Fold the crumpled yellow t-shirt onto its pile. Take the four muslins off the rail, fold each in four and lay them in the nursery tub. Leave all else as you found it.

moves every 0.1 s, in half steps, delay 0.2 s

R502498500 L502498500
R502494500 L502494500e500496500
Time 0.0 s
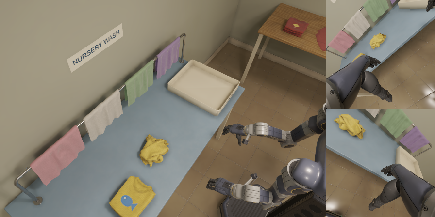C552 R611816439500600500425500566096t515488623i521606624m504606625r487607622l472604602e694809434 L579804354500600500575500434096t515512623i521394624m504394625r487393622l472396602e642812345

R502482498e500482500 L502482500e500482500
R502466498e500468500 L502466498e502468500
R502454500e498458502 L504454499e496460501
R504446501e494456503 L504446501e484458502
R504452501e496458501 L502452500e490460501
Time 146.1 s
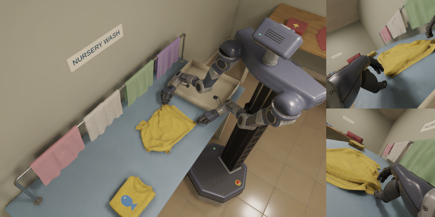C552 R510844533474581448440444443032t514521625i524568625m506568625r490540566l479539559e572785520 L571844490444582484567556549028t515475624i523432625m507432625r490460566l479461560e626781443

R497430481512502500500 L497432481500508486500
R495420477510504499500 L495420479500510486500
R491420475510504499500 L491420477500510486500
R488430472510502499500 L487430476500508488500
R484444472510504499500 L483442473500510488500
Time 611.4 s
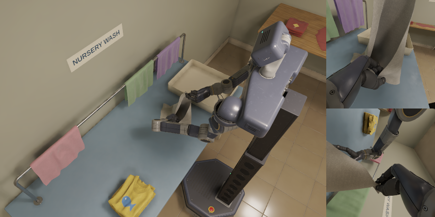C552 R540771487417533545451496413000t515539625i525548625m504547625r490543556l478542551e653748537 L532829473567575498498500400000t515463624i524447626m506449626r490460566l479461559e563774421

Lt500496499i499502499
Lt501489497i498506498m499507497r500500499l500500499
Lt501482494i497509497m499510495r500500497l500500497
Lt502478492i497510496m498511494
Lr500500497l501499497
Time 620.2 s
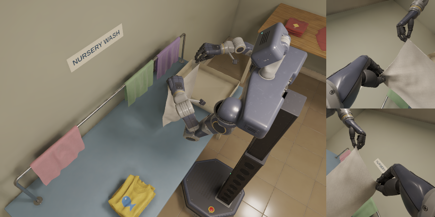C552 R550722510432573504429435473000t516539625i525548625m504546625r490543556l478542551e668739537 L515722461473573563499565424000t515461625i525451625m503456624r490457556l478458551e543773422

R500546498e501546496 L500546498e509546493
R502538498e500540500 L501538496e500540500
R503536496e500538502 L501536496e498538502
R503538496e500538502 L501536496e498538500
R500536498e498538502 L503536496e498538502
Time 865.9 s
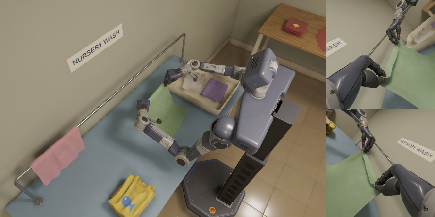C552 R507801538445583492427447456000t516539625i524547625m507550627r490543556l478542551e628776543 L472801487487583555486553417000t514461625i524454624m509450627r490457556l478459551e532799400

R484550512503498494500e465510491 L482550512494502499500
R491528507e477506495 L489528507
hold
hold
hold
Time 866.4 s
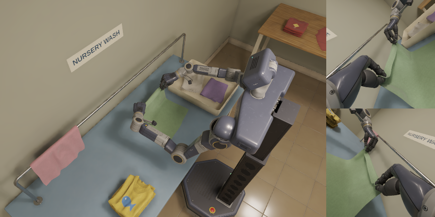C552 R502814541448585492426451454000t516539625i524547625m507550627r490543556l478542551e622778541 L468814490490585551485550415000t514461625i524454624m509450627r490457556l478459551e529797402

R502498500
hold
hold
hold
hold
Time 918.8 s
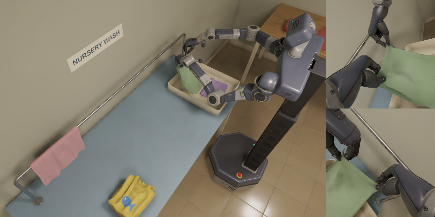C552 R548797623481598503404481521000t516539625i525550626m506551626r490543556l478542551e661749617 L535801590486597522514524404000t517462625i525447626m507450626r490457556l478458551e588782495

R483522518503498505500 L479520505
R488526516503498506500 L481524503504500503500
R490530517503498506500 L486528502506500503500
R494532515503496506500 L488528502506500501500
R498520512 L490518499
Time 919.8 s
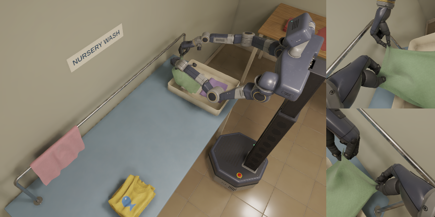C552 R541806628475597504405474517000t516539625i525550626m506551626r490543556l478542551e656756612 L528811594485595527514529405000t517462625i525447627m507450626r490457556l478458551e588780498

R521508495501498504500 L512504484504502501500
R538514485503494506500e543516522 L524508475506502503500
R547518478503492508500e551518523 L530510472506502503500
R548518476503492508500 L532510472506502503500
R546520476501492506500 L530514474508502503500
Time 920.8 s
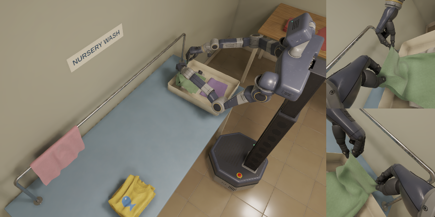C552 R557814619464593502407463505000t516539625i525550626m506551626r490543556l478542551e679767619 L540817586483592535510537408000t517462625i525447626m507450626r490457556l478458551e599796486

R542526474501492506500 L528524476506502503500
R540528473499492508500 L525526477506502501500
R540530473499492508500 L525526477506502501500
R540530473501492506500 L525528477508502503500
R540530473501492506500 L527528478508502503500
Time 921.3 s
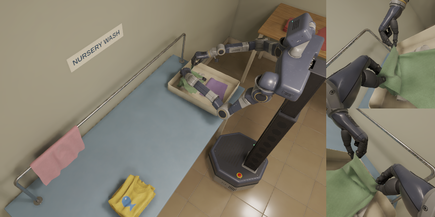C552 R568821612457590499410457499000t516540625i525551626m506550626r490543556l478542551e691773618 L548824581482589541508543410000t517462625i525448626m507450626r490457556l478458551e608803479

R540530473499492506500 L527528478506502501500
R538530475499492506500 L525526477506500501500
R538532473499492506500 L523528477506500501500
R538532473499492506500 L523528479506502503500
R534528476499492506500 L521526481506502503500
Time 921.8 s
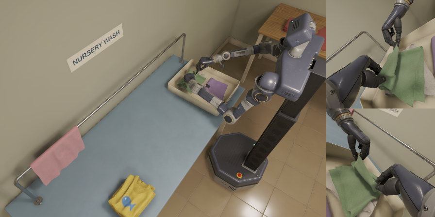C552 R578829605452588496413452492000t516540625i525551626m506550626r490543556l478542551e702782612 L555833576482587546506548412000t517462625i525448626m507450626r490457556l478458551e618807474

R520516485499494504500 L514516486
hold
L497498495502500500500
hold
hold
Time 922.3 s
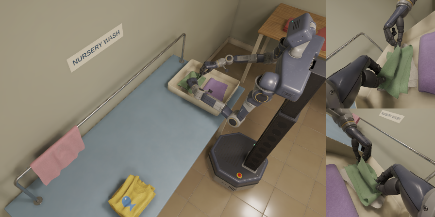C552 R583834601449586493415448488000t516540625i525551626m506550626r490543556l478542551e707791603 L559837573481585549504551414000t517462625i525448626m507450626r490457556l478458551e622808472

R502496498 L498494498
R498478502501504496500e493462539 L494478499498500500500
R493460507501508494500e483418578 L488464502496498499500
R489456509501508494500e475410575 L483460506496498499500
R487460506501506494500e479452537 L483464506496500499500
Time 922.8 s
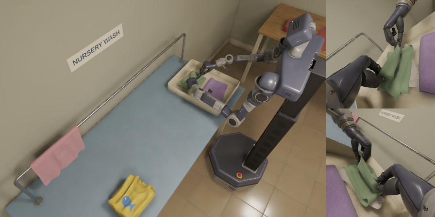C552 R583831602451587494414450490000t516540625i525551626m506550626r490543556l478542551e706782611 L558835573481586548505550413000t517462625i525448626m507450626r490457556l478458551e621808472

R485460506501508494500e488500500 L483464504494500499500
R483462508501510494500e488520488 L483464506494498499500
R480464511501510494500e479516491 L481466509496498499500
R478468515499508492500e472504498 L478470511494498499500
R473470518499508492500 L478470511494498499500
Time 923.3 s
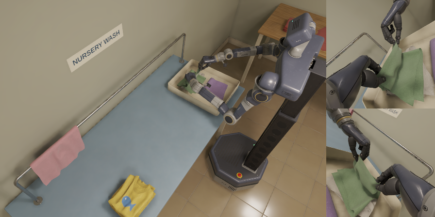C552 R578820605455589498411455496000t516540625i525551626m506550626r490543556l478542551e701779614 L554826576482588544506545411000t517462625i525448626m507450626r490457556l478458551e614806476

R471470522501508492500 L476470513494498499500
R469472522501508492500 L474472515494498499500
R466474524501508492500 L474472515494498497500
R464478525499508492500 L472476514494498497500
R462480527499508494500 L472480514494498499500
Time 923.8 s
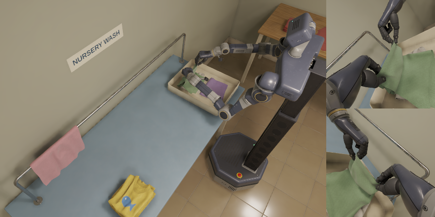C552 R570813610462593501407462503000t516540625i525551626m506550626r490543556l478542551e691776616 L548819580482591538508540409000t517462625i525448626m507450626r490457556l478458551e605801481

R462484527501508494500 L472484514494498499500
R464488527501508492500e449468507 L472488514494498499500
R462494527501508494500e447468503 L472492514494498499500
R459500531501506496500 L470496516
R455504532501506496500 L467498518496498499500
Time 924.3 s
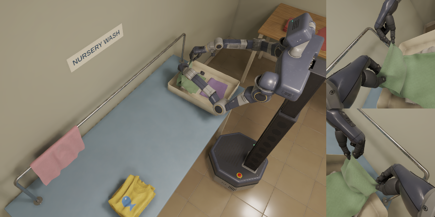C552 R560809618469595503406469510000t516540625i525551626m506550626r490543556l478542551e677768618 L540815585484593532510534407000t517462625i525447627m507450626r490457556l478458551e597794488

R453506532501506496500 L467502518496498497500
R457508530503506496500 L470504514496498497500
R464512527503506496500 L474506511
R477516521500506498500 L481508507498498500500
R490522513502506498500 L490512501
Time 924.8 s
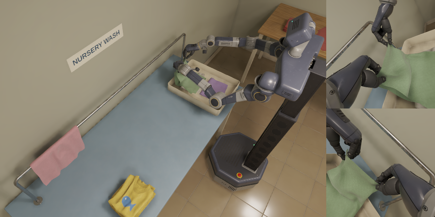C552 R547811625473596503405473514000t516540625i525551626m506550626r490543556l478542551e663764613 L532816591485595528513530406000t517462625i525447627m507450626r490457556l478458551e591786494

R501532508502504498500 L496520497498500500500
R510544503 L499530494
R512538502 L499526494
L499512494
hold
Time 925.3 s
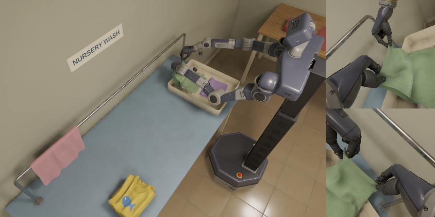C552 R545819626474597504405474517000t516540625i525551626m506550626r490543556l478542551e660767610 L530822592486595527513529405000t517462625i525447627m507450626r490457556l478458551e591784496

R504500503
hold
hold
hold
R514478498502500502500e514490514 L506484489502500500500
R525456491501498504500 L512468486504500503500
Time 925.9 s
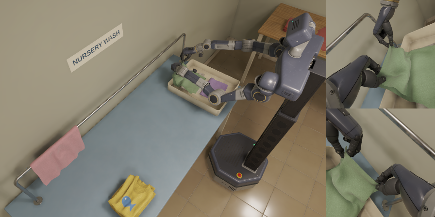C552 R545820626474597504405474517000t516540625i525551626m506550626r490543556l478542551e660767610 L530823592485595527513529405000t517462625i525447627m507450626r490457556l478458551e591784496

R534450489501496504500 L519466482504502503500
R534458487501494504500 L519470480504502501500
R534470485501494504500 L519480480504502501500
R535480483502496502500 L519488480504502501500
R537490479501496504500 L523494477504502501500
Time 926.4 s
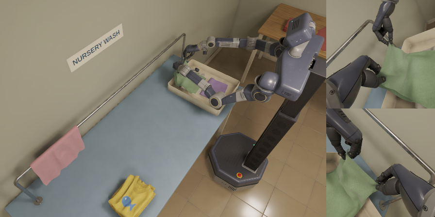C552 R551810623470595504406470513000t516540625i525551626m506550626r490543556l478542551e671766616 L534816590484594530512532406000t517462625i525447627m507450626r490457556l478458551e593789492

R540496477501494506500e541514508 L528498474506502503500
R544502476501492506500e544514506 L530502472506502503500
R546504474499492506500 L532504472506502501500
R546504474499492506500 L532506472506502501500
R544506474501492506500 L530508472506502503500
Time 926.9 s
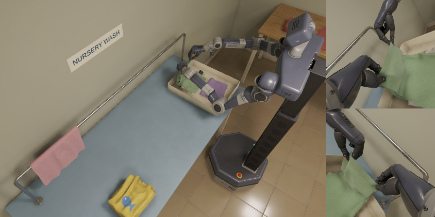C552 R561808617465594503407465507000t516540625i525551626m506550626r490543556l478542551e684771618 L541816585483592535510537408000t517462625i525447627m507450626r490457556l478458551e600797485

R542512474501492506500 L528512472506502503500
R540520473499492506500 L528516474506502501500
R538524475499492506500e539514493 L526520475506502501500
R536528477499492508500 L524524475506500503500
R535532479499492508500 L523526477506500503500
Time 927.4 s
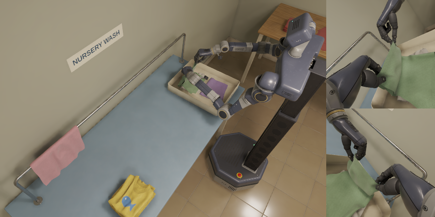C552 R572812609459591500409459500000t516540625i525551626m506550626r490543556l478542551e696778615 L550819579483590540508542410000t517462625i525447627m507450626r490457556l478458551e609803478

R533534480501492506500 L523526479508502501500
R531536480501490506500 L519528480508502501500
R529540482499490506500 L517532482506502503500
R522544487499492506500 L512534484506502503500
R517544490499494506500 L510536487
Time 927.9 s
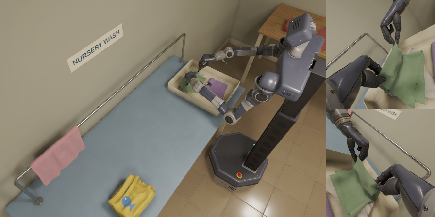C552 R581821604453588496412453493000t516540625i526552626m506550626r490543556l478542551e705779614 L556827575482587546506547412000t517462625i525447626m507450626r490457556l478458551e618807473

R513546494499496504500 L506536489504500501500
R511544493499496504500 L505534491504500501500
R507528495 L501522492504500501500
hold
hold
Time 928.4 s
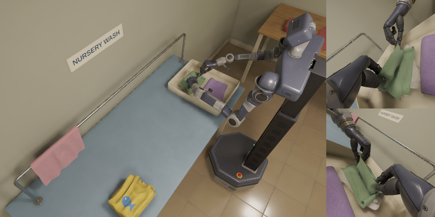C552 R584833602449586493415449489000t516540625i526552626m506550626r490543556l478542551e708790603 L559837573481585549505550414000t517462625i525447626m507450626r490457556l478458551e622808471

hold
hold
R504498501 L499494494
R506496499t500511495i497495498m500497497r500500501l500500501 L501492492t499488496i497508497m499504497r500500501l500500501
R508496499t499494499i500510501m501512500r500497503 L501492492t499505499i500489501m500488500r500503503l500500503
R508494499t499478500i499523500m500523500r500497506l501498504 L501494492t498520500i499478500m500474500r500503506l501502506
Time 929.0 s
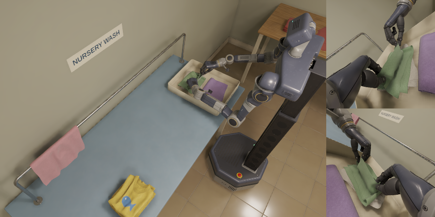C552 R584833601449586493415449489000t516540625i526552626m506550626r490543556l478542551e709790603 L559837572481585549505551414000t517462625i525447626m507450626r490457556l478458551e623808471

R506494497500498500500t499473500i499521499m500527500r500499505l501497507e503494506 L501494494t498525500i499478500m500478500r500501505l500502504
R505496495i499517499r500500504 L503492494i499483498m500482499r500500504l500501502
R505496497t500491500i499508499m500508500 L503492494m500492499l500500502
R505494497t500498500r500500502l500500502 L505494495t500502500r500500502
R506494497r500500502 L505494495r500500502
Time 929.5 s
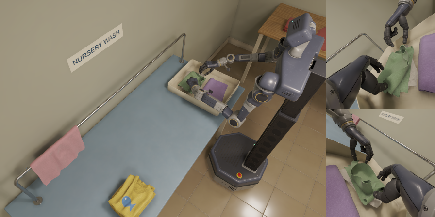C552 R586832601449586493415449488047t515515624i524577626m506579625r490540563l479539558e710789604 L560835571481585549505551414047t515485625i524423626m507423625r490460563l478460557e624809470

R506494497r500500502 L503494494r500500502l501500501
Rr500500502 Lr500500502
hold
Ll500501501
L502498498
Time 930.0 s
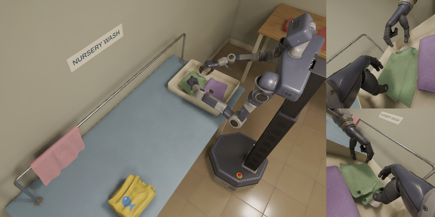C552 R587831601449586493415449488050t515515624i524579625m506580626r490540566l478539560e711789604 L560835570481585550505551414050t515486625i524421625m507421625r490460566l479461559e624809470

hold
hold
R501498496
R499498496
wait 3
R504468501505500497500t500492500i500508500m500508500 L499470494497504504500t500509499i500492500m500492500
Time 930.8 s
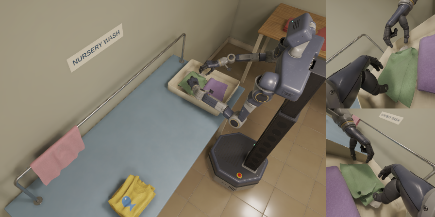C552 R586831601449586493415449488050t515515624i524579625m506580626r490540566l478539560e711788605 L560834570481585550505551414050t515486625i524421625m507421625r490460566l479461560e625809470

R506440501509498495500t500490500i500509500m500509500e496412576 L498442488495506507500i500491500m500491500
R506434501509496493500t500492500e490404571 L496434485493506509500t500508500
R508440499509494493500e491422549 L499440482493508509500
R510448499514490498500e498444530 L497446475496510512500
R512456500518486500500e503458519 L498452469498514516500
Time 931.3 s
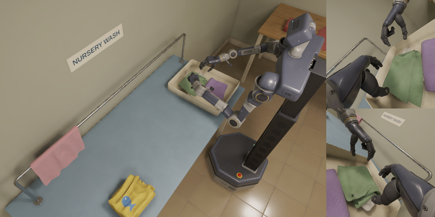C552 R588818602453588498413454482068t515505624i524588625m506588626r490540566l478539560e710770619 L559822567478586546497547412068t515495624i524412625m507412625r490460566l479461560e622808470

R514462500522484501500 L499454464500516518500
R518466500524482501500 L498458457501516520500
R518470500524480503500 L496466453501516520500
R518474502524478503500 L496470453501516520500
R518482504521480507500 L494476459501516518500
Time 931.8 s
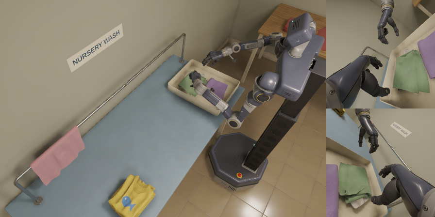C552 R592808603451587509419459459068t515505624i524588625m506589625r490540566l478539560e713762622 L558810557470581550476544414069t515495624i524412625m507412625r490460566l479461560e622808469

R518484504516480512500 L493480463504516515500
R518486504514478514500 L491482464506516513500
R516488504514476516500 L491484464506516513500
R515490506514476518500 L493486465506516513500
R515490506514478516500 L493488467506516513500
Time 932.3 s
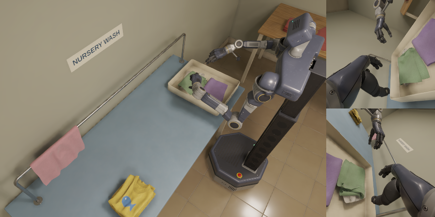C552 R596803605440579511434459437068t515505624i524588625m506589625r490540566l478539560e720773614 L556804547466574558457543421069t515495624i524412625m507412625r490460566l479461560e620808467

R513492506516478516500 L490490468506516515500
R513494506516476518500 L490492468506518515500
R513496506514478518500e496520485 L488494470506516513500
R511498506512480516500 L489496474507514511500
R507498505509486509500 L494498483505510507500
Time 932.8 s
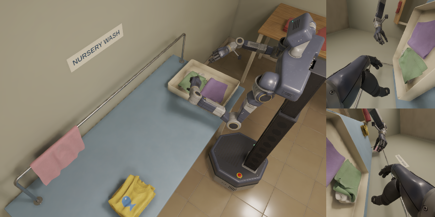C552 R599801607425566506457459419068t515505624i524588625m506589625r490540566l478539560e720782607 L553801539467565568439540431069t515495624i524412625m507412625r490460566l479461560e617807466

L499498494502504502500
R502500498500500500500
hold
hold
B500502500
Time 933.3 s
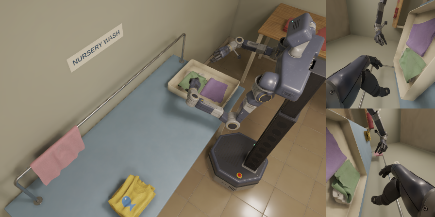C552 R600801608422563504464460416068t515505624i524588625m506589625r490540566l478539560e720783606 L552801537468563571435540435069t515495624i524412625m507412625r490460566l479461560e615806465

B501506500
B502511500
B503516500
B504520500
B505524500
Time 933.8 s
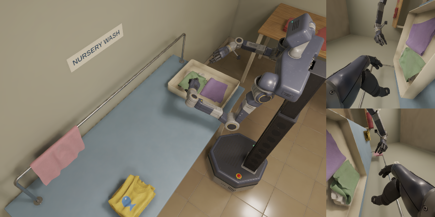C552 R597801605422563504464460416068t515505624i524588625m506589625r490540566l478539560e717783603 L549801534467563571435539435069t515495624i524412625m507412625r490460566l479461560e612806462

B506528500
B506532500
B507535500
L501500496 B508539499
B509543499
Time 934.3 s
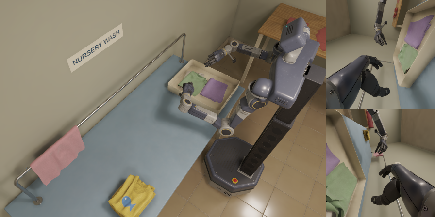C552 R585801593422563504464460416068t515505624i524588625m506589625r490540566l478539560e705783592 L537801523468563571435540435069t515495624i524412625m507412625r490460566l479461560e600806450

R499498496 B509547500
B509550500
B510553500
B511556500
B512559500
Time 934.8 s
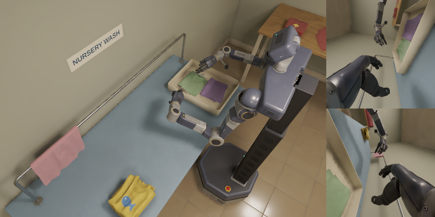C552 R566801574422563504463460416068t515505624i524588625m506589625r490540566l478539560e686783572 L518801504468563571435540435069t515495624i524412625m507412625r490460566l479461560e581806431

B512562499
B512564499
B513565500
B513567500
B514569500
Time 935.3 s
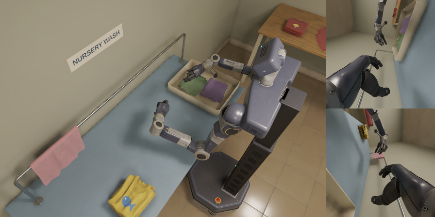C552 R541801549422563505463460416068t515505624i524588625m506589625r490540566l478539560e661783547 L493801479468563571435540435069t515495624i524412625m507412625r490460566l479461560e555806407

B514570500
B514570499
B514571499
B514572500
B514573500
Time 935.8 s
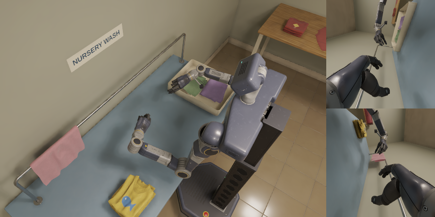C552 R512801521422563505463460416068t515505624i524588625m506589625r490540566l478539560e632783519 L464801451468563571435540435069t515495624i524412625m507412625r490460566l479461560e527806379

B514572499
B514572499
B514571500
B514570500
B513569500
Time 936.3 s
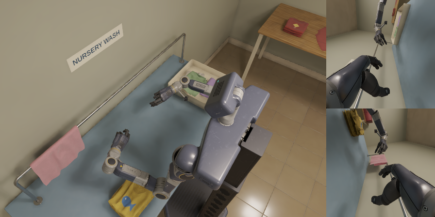C552 R483801493422563505463460416068t515505624i524588625m506589625r490540566l478539560e603783491 L435801422468563571435540435069t515495624i524412625m507412625r490460566l479461560e498806350

B513567500
B513565500
B513564499
B512562499
B511559500
